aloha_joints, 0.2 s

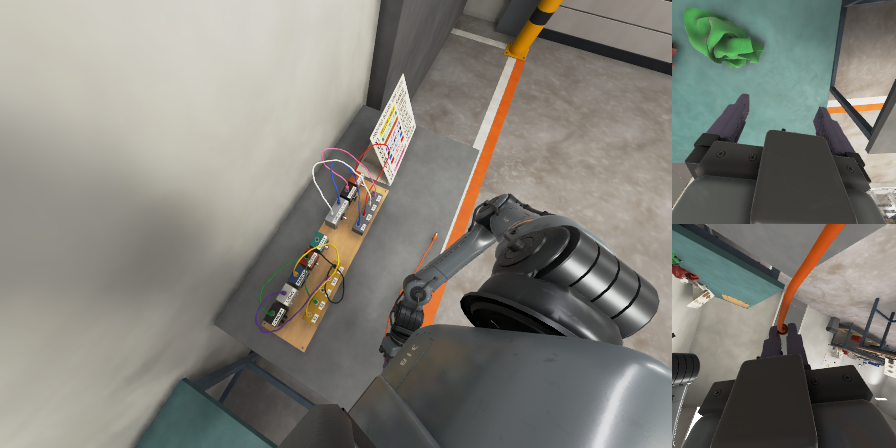R joints 5 50 -88 113 -29 -6 139, -40 -29 173, -42 74 -52, -59 -66 -47, 13. L joints -2 3 67 102 13 -104 -79, 166 627 222, 0 0 -100, 0 -100 0, 94. Torso joints 729. Base. Head -45 68. Camera 200 -40 976, 26 -26 -93, -71 -71 0
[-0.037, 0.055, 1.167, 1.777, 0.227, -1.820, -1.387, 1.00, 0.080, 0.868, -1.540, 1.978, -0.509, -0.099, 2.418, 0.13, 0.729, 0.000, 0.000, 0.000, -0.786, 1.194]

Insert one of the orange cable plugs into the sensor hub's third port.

[-0.037, 0.055, 1.167, 1.777, 0.227, -1.819, -1.387, 1.00, 0.141, 0.898, -1.532, 2.053, -0.553, -0.125, 2.336, 0.00, 0.729, 0.000, 0.000, 0.000, -0.786, 1.194]
